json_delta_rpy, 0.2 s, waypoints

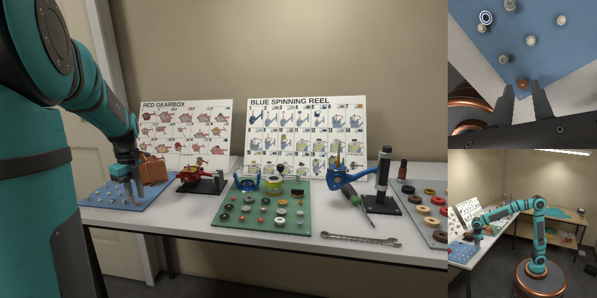R 600 303 32, 0 0 -100, 95 -31 0, 25. Base. Camera -18 -216 430, 89 31 -33, 31 -95 -7

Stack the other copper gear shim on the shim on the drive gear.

{"arm": {"position": {"x": 0.2, "y": -0.1, "z": -11.4}}}
